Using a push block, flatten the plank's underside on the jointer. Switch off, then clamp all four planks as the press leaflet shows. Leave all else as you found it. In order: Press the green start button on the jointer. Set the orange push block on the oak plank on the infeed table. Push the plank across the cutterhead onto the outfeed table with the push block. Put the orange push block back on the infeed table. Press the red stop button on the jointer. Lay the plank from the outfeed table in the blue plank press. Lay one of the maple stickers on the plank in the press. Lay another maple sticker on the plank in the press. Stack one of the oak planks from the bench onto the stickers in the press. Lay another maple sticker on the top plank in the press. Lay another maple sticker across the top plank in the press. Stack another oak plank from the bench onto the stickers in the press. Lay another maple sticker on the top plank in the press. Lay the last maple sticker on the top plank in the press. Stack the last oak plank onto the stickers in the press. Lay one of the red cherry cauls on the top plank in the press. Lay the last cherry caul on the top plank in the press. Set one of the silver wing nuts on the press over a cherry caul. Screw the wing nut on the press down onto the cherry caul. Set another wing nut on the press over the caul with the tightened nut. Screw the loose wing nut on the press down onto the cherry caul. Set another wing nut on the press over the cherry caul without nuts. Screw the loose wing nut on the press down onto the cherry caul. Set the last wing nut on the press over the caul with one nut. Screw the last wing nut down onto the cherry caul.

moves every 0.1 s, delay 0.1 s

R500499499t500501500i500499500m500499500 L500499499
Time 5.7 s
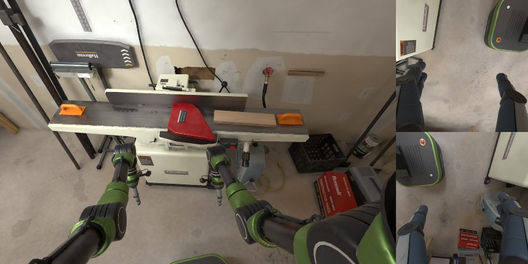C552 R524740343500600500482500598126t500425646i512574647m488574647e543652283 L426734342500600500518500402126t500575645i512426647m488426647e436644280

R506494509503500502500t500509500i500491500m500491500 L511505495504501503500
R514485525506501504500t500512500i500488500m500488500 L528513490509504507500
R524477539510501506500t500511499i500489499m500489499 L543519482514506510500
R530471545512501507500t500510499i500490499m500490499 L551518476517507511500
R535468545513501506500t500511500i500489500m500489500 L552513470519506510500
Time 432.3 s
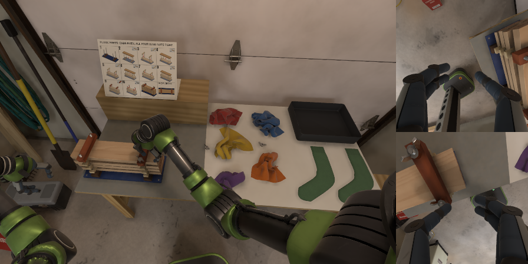C552 R449679356500600500594500467045t500470645i512531646m488531647e522645287 L349679326500600500557500582047t500533646i512470647m488469646e406645260

Rt500498500
hold
hold
B501499499
B504493495
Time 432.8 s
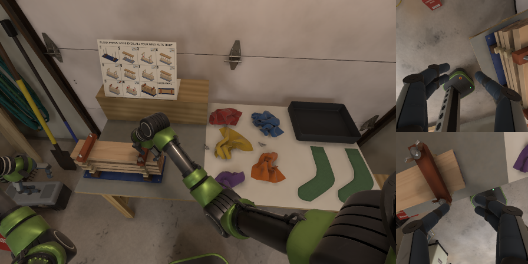C552 R449679356500600500594500467046t500468645i512531646m488531647e521645288 L349679326500600500557500582047t500533646i512470647m488469646e406645261

B510483489
B516472481
B522461474
B526453469
B529447465
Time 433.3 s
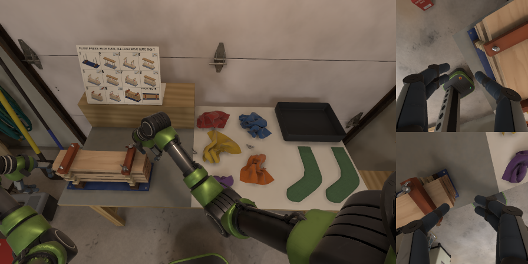C552 R450679357500600500594500467046t500468645i512531646m488531647e519645286 L350679326500600500558500582047t500533646i512470647m488469646e404645258

B531444463
B531444463
B529447464
B526452467
B523458471
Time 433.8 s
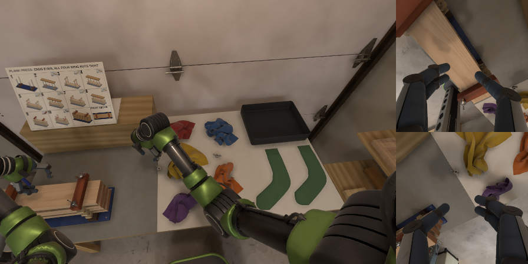C552 R448679355500600500594500467046t500468645i512531646m488531647e521645286 L348679325500600500557500582047t500533646i512470647m488469646e405645259

B518467477
B513478485
B506490493
hold
hold
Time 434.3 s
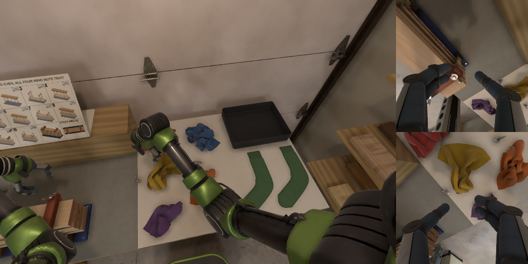C552 R448678355500600500594500467046t500468645i512531646m488531647e520645286 L348678325500600500557500582047t500533646i512470647m488469646e405645260

hold
hold
hold
hold
hold
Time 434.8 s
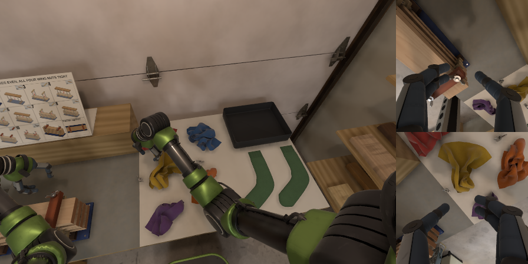C552 R449679356500600500594500467046t500468645i512531646m488531647e521645288 L349679326500600500557500582047t500533646i512470647m488469646e406645261

hold
hold
hold
hold
hold
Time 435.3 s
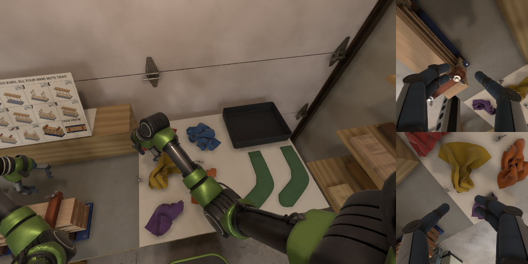C552 R449679356500600500594500467046t500468645i512531646m488531647e522645288 L349679326500600500557500582047t500533646i512470647m488469646e406645261

R523502509500502500500 L522494505501504496500t500497500i500502500
R543505517500505501500 L542492510502508491500t500494500i500505500m500504501
R560507522500507501500 L558494515502511489500i500505500
R568508523500508501500 L565499518501513490500t500495499i500504500m500505500
R571508520500508501500 L566508519499513492500m500502500
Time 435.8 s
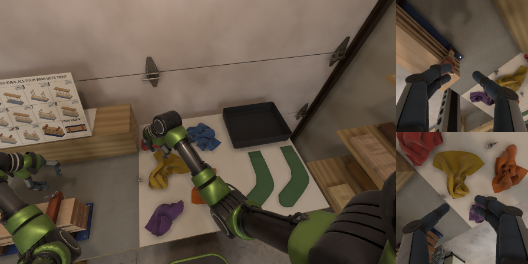C552 R466681363499600500592501460046t500468645i512531646m488531647e529648287 L366678330511599501566492575036t500527646i512475647m488473647e410646261

R573507518500508500500 L565517521498512494500t500493498i500504499m500504499
R573507514501508500500 L563523523498510495500t500499500i500501500m500502500
R573506511501508500500 L561528524499508496500
R574506506501508501500 L559530524
R575505503501508501500 L558533524500504499500i500499500
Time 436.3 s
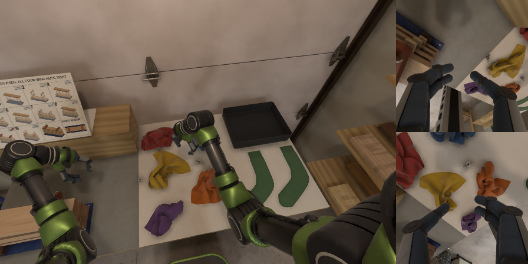C552 R492683368498600501587502451046t500468645i512531646m488531647e540652282 L388686339516599497574490567032t500525645i512476647m488475647e419649262

R575504499501508501500 L557536524t500501500
R575504496501509501500 L555539524501501502500
R574503492501509501500 L552543523501498503500
R573502488501509500500 L548546521501497504500
R572501483502509500500 L545551518501496506500
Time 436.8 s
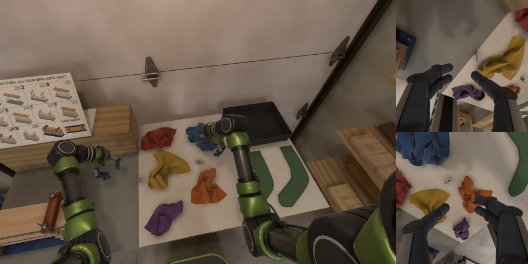C552 R521685367496600503581505441046t500468645i512531646m488531647e549655273 L408702349514599497574492566033t500526645i512475647m488475647e428652262

R571500479502509500500 L542554516502495508500
R570500474502510501500 L538558512502494510500
R568499471502510501500 L534557508503494511500
R567497466503510500500 L523542504502496509500
R564496462503510500500 L513524502
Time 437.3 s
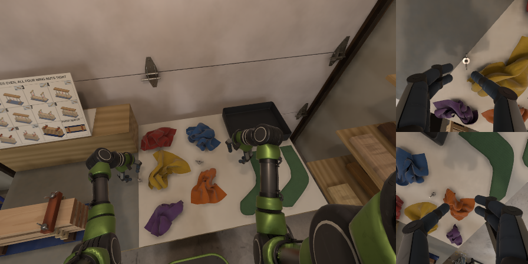C552 R548685358495600506572508431046t500468645i512531646m488531647e553658260 L422724354502600499570499571033t500526645i512475647m488475647e435653260

R561494458503511500500
R557493454503511500500
R554491450504512499500
R548490450504511499500
R534492462503508499500
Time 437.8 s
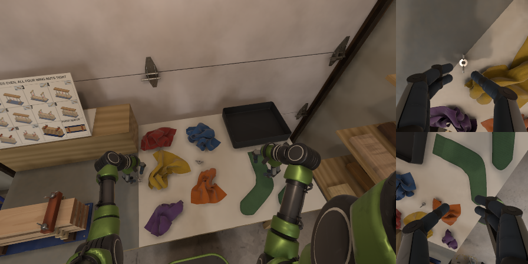C552 R571682340496599512561512422046t500468645i512531646m488531647e549658246 L424726354500600500570500572033t500526645i512475647m488475647e435653260

R518495478
R507498490
R502499497
hold
hold
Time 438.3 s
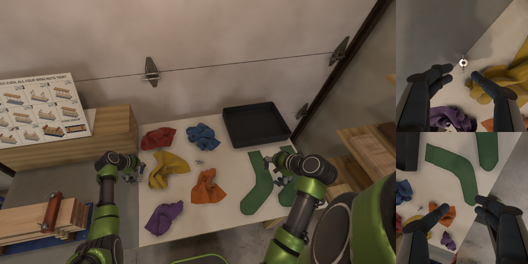C552 R576681335497599514558513420046t500468645i512531646m488531647e547657243 L424726354500600500570500572033t500526645i512475647m488475647e435653260

hold
L500499498
L499499498
hold
hold
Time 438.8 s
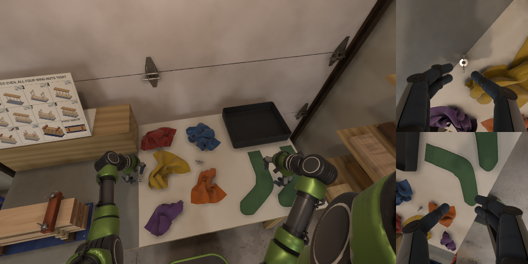C552 R576681335497599514558513420046t500468645i512531646m488531647e547657243 L423726354500600500570500572033t500526645i512475647m488475647e435653260

hold
R500499498 L500507501500493500500
L501514502500488500500
L502520502500488500500
L501521501
L501520500
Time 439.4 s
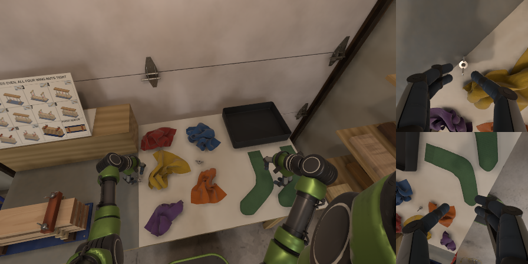C552 R576681335497599514558513420046t500468645i512531646m488531647e547657243 L424731355500600499562501578033t500526645i512475647m488475647e435653261

L500520500
L500520500
L500519499
L500514499
hold
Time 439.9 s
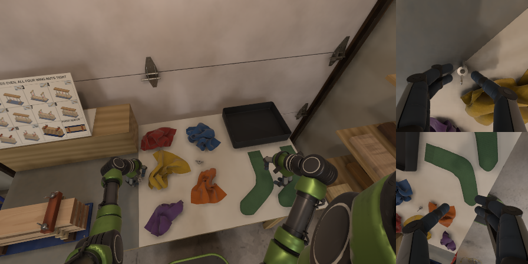C552 R576681335497599514558513420046t500468645i512531646m488531647e547657243 L424739355500600499561501579033t500526645i512475647m488475647e435652264

hold
hold
hold
hold
Lt500496500i500505500m500505500
hold
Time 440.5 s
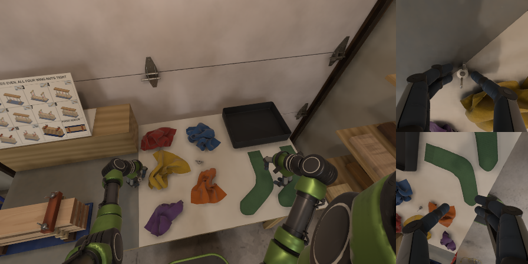C552 R576681335497599514558513420046t500468645i512531646m488531647e547657243 L424740355500600500561500579030t500524645i512477647m488477647e435652264

Lt500496500i500505500m500505500
Lt500496500i500505500m500505500
Lt500496500i500505500m500505500
Lt500496500i500505500m500505500
Lt500496500i500505500m500505500
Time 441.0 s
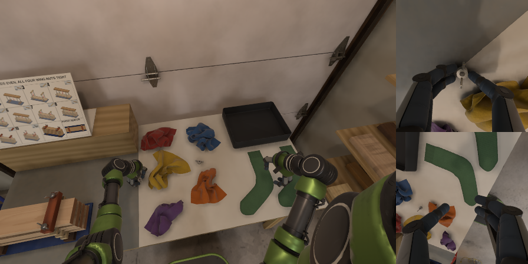C552 R576681335497599514558513420046t500468645i512531646m488531647e547657243 L424740355500600500561500579019t500519645i512484647m488483647e435652264

Lt500496500i500505500m500505500
Lt500501500i500501500m500505500
Lt500501500m500505500
Lm500505500
Lm500505500
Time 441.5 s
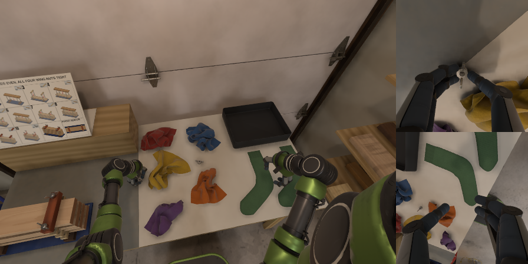C552 R576681335497599514558513420046t500468645i512531646m488531647e547657243 L424740355500600500561500579015t500519645i512486647m488489647e435652264

Lt500497499i500503499m500502499
Lt500492498i500506498m500505498
Lt500487495i500509496m500508496
Lt500487495i500509496m500509496
Li500510496
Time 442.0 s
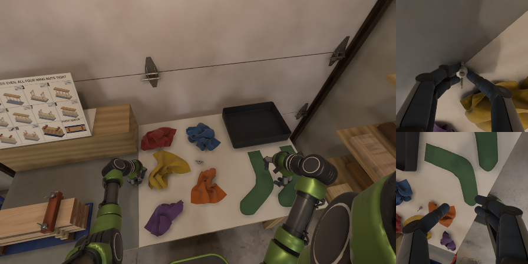C552 R576681335497599514558513420046t500468645i512531646m488531647e547657243 L424740355500600500561500579010t500516644i512487646m488491646e435652264

hold
hold
L490483499500496500500
L478468499499492500500
L459461500499487500500
L444466499499483501500
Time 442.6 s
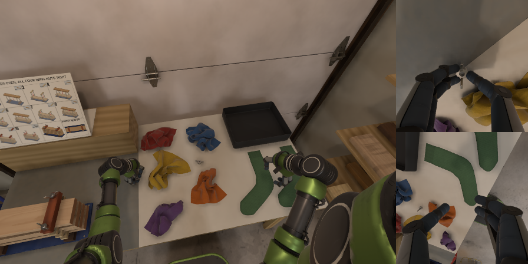C552 R576681335497599514558513420046t500468645i512531646m488531647e547657243 L418733355500600499555501583010t500516644i512487646m488491646e434653262

L433473497499480501500
L428476495499479501500
L428478491499479501500
L428478489499479501500
L428476487498479502500
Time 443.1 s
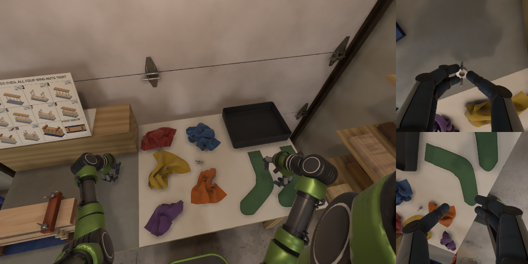C552 R576681335497599514558513420046t500468645i512531646m488531647e547657243 L388723353500600497528502596010t500516644i512487646m488491646e427651263

L429475487497479504500
R500500499 L430472489497480506500
L432469490497481507500
L433466492496482509500
L434464491496483510500
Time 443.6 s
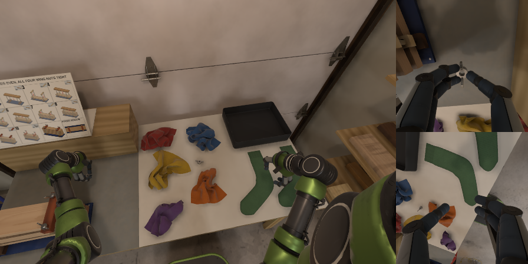C552 R576681335497599514558513420046t500468645i512531646m488531647e547657243 L363713349494600493503507600010t500516644i512487646m488492646e418647267

L435462491496483510500
L436461489496483510500
L437460485496483510500
L439461480497482510500
L440465472498480508500
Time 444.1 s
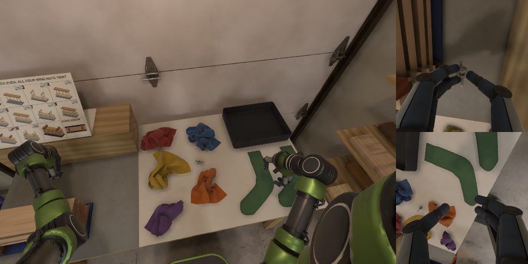C552 R576681335497599514558513420046t500468645i512531646m488531647e547657242 L338698345484598485479511597010t500516644i512487646m488492646e408641271

L442471464499479505500
L447480453500477501500
L451486445502477499500
L455489439504477497500
L457489437506478497500
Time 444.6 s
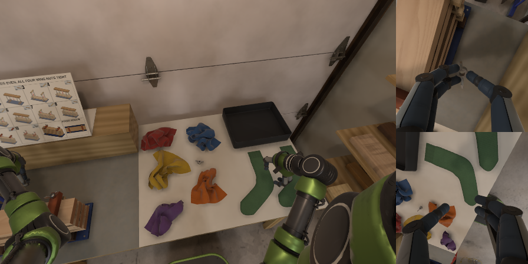C552 R576681335497599514558513420046t500468645i512531646m488531647e547657242 L315690325488598482448509585010t500516644i512487646m488492646e400639268

L461488435507479497500
L463487433508479497500
L467487431509480497500
L471488429509480497500
L476490426510480497500
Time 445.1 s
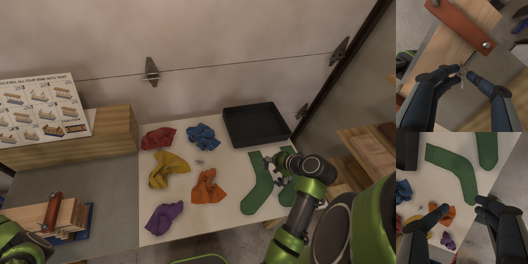C552 R576681335497599514558513420046t500468645i512531646m488531647e547657243 L301686301496599490428504570010t500516644i512487646m488492646e394639257

L481492429510481497500
L488494447508487498500
hold
L499498488
L501499496500499500500
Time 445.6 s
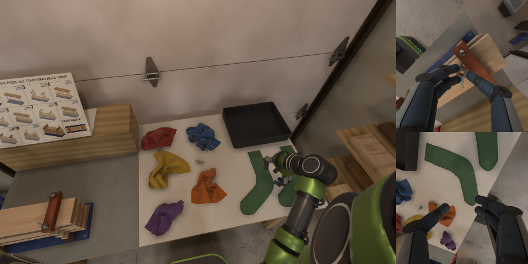C552 R576681335497599514558513420046t500468645i512531646m488531647e547657243 L296684283500600500418500557010t500516644i512487646m488492646e393641248

hold
Li500511496m500506498
hold
hold
L502498499
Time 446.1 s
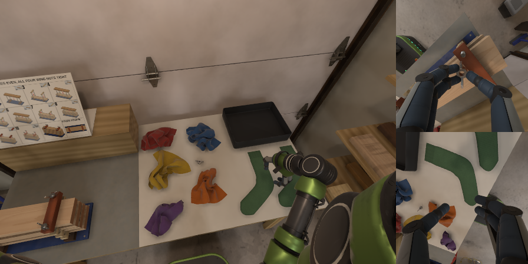C552 R576681335497599514558513420046t500468645i512531646m488531647e547657243 L296684283500600499417500556010t500516644i512487646m488492646e393641248

hold
hold
hold
hold
L497499493
L493500487
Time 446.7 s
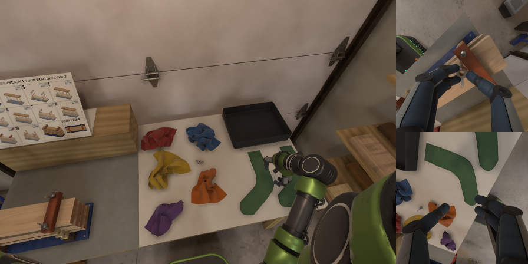C552 R576681335497599514558513420046t500468645i512531646m488531647e547657243 L296684282500600499417500556010t500516644i512487646m488492646e393641248

L490500483
L489501482
L492502487
L496504492
L500505496
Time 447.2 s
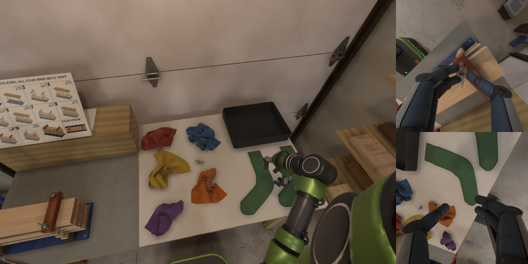C552 R576681335497599514558513420046t500468645i512531646m488531647e547657243 L292685277500600499417500556010t500516644i512487646m488492646e390640246

L501506498
L502505499
L501505499
hold
Li500512495
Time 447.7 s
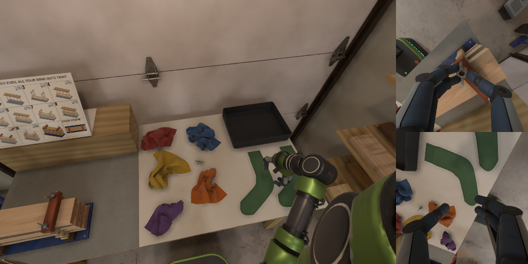C552 R576681335497599514558513420046t500468645i512531646m488531647e547657243 L292688277500600499417500556010t500516644i512487646m488492646e390640246

hold
hold
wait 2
L502499500
hold
hold
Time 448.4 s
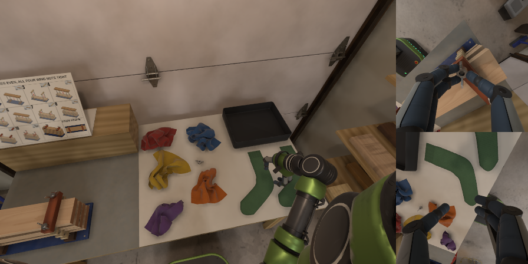C552 R576681335497599514558513420046t500468645i512531646m488531647e547657243 L292688277500600499417500556010t500516644i512487646m488492646e390640246

L501500500t500485494i500517493m500511495
L501502500t500482493i500518492m500512495
L501504500t500482492m500512494
L501505500500503500500i500519491
L502503499500519500500
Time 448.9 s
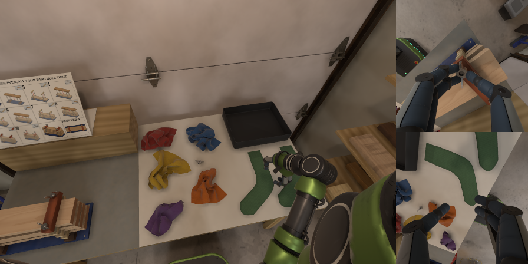C552 R576681335497599514558513420046t500468645i512531646m488531647e547657243 L292689277500600499417500557009t500515644i512487646m488493646e390640246

L502501500500538500500m500511495
L502501500501553500500
L502501500501560500500
L501501500501563500500
L501500500502561500500
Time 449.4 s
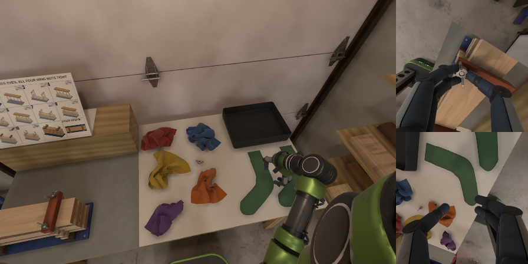C552 R576681335497599514558513420046t500468645i512531646m488531647e547657243 L292690277500600498468502595008t500515644i512487646m488493645e383635245

L501500501502546500500
hold
hold
hold
hold
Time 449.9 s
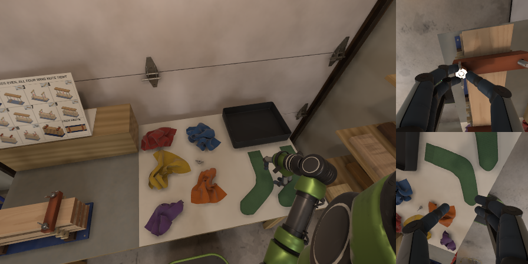C552 R576681335497599514558513420046t500468645i512531646m488531647e547657244 L292690277499600500507500600008t500515644i512487646m488492645e376628245

hold
Lt500488495i500515494m500509497
Lt500496498i500505498m500503499
Lt500501500i500499500m500499500
Lt500502500i500499500m500498500
Lt500504500i500498500m500498500
Lt500505500i500498499m500497499
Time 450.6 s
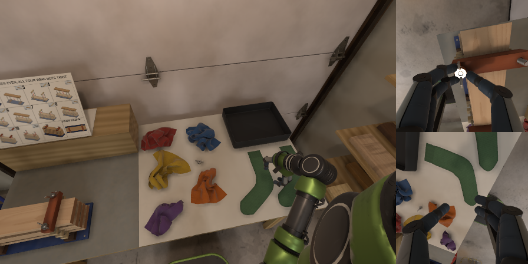C552 R576681335497599514558513420046t500468645i512531646m488531647e547657243 L292690277500600500507500600016t500518644i512482647m488489646e376628244

Lt500513501i500488500m500482500
L500500499500500500500t500513501i500484500m500476500
Lm500477500
Lt500504501i500495500m500492500
L502498498m500501501
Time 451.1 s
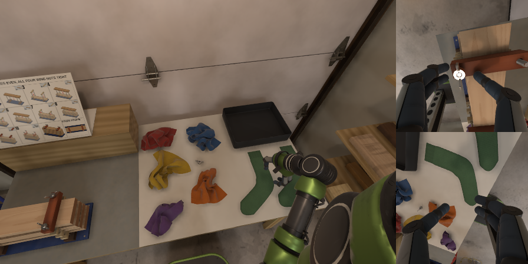C552 R576681335497599514558513420046t500468645i512531646m488531647e548657243 L293690277500600500507500600048t500531645i512467647m488465646e377628244

L502497497t500501500i500502500
L502496495
L501494493
L501494493
L501493492
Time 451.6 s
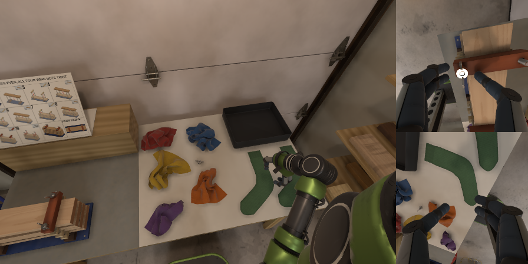C552 R576681335497599514558513420046t500468645i512531646m488531647e547657243 L293689275500600500507500600046t500532645i512469647m488469647e377628243

L502493493
L506495493
L510497494
L513498492
L514499488
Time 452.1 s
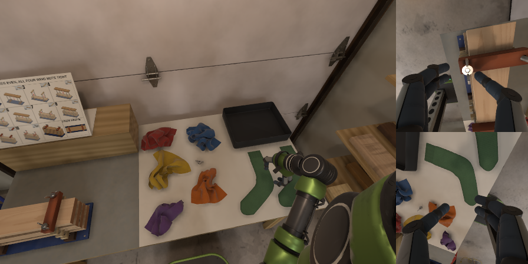C552 R576681335497599514558513420046t500468645i512531646m488531647e547657243 L295687273500600500507500600046t500532645i512469647m488469647e379631242

L511499483
L506499478
L498499477
L491499478t500498500
L484499484t500497500
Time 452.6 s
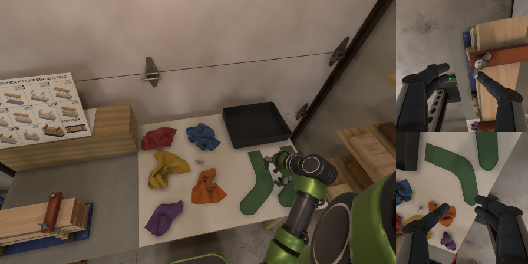C552 R576681335497599514558513420046t500468645i512531646m488531647e547657243 L296687266500600500507500600049t500535645i512469647m488469647e381633239

L480499490t500496500
L477499500t500495500
L477500510
L484500518
L492499523
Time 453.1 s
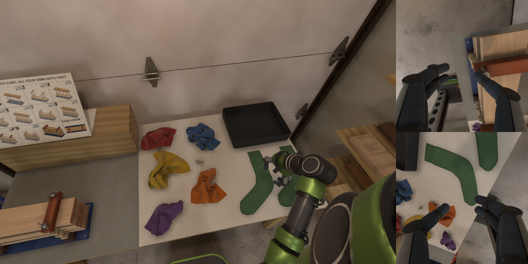C552 R576681335497599514558513420046t500468645i512531646m488531647e547657243 L288688266500600500508500600042t500528645i512469647m488469647e372624240

L503499523
L512499521t500505501
L520500515t500507501
L526500508t500508501
L526500497t500508501
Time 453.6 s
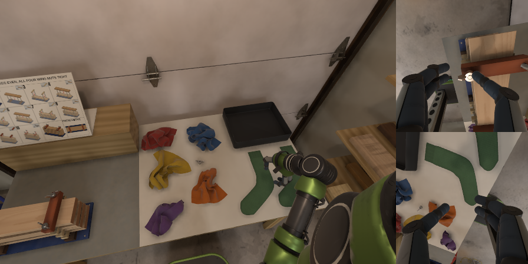C552 R576681335497599514558513420046t500468645i512531646m488531647e548657243 L293688273499600500507500600046t500532646i512469647m488469647e377628242

L523500488
L515499480
L506499476
L496499477t500498500
L488500481t500496500
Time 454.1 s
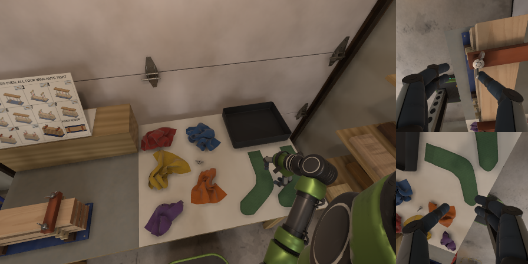C552 R576681335497599514558513420046t500468645i512531646m488531647e547657243 L296688266500600500507500600052t500538646i512469647m488469647e381633239

L482499488t500495499
L478499495t500494499
L475499504t500493499
L475499513t500495500
L485501520
